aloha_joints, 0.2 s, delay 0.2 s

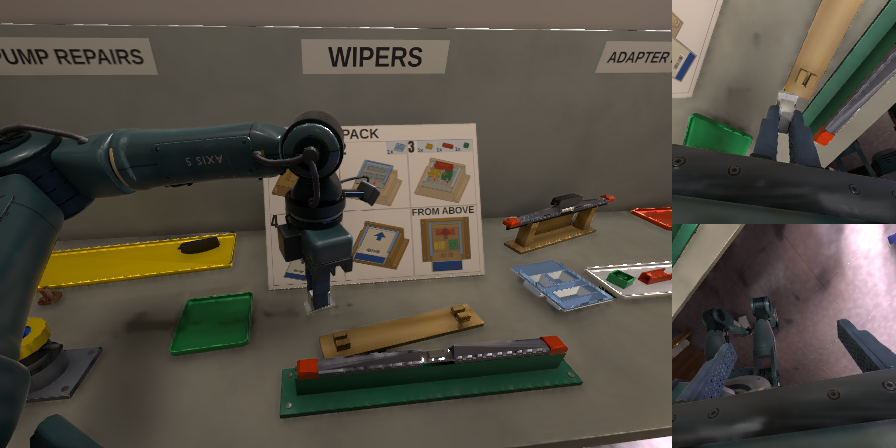R joints 10 132 22 115 -38 97 -147, 285 -304 260, 0 0 -100, 0 -100 0, 110. L joints 109 50 -92 117 -74 96 26, 387 188 98, 0 2 -100, -66 -75 -1, 12. Torso joints 249. Base. Head 24 29. Camera 112 37 384, 80 36 -49, 41 -91 0
[1.899, 0.868, -1.612, 2.036, -1.296, 1.677, 0.452, 0.11, 0.178, 2.300, 0.386, 2.009, -0.667, 1.691, -2.561, 1.00, 0.249, 0.000, 0.000, 0.000, 0.420, 0.508]

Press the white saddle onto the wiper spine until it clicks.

[1.859, 0.518, -1.585, 1.859, -1.302, 1.628, 0.353, 0.00, 0.178, 2.299, 0.385, 2.012, -0.668, 1.689, -2.559, 1.00, 0.250, 0.000, 0.000, 0.000, 0.421, 0.508]
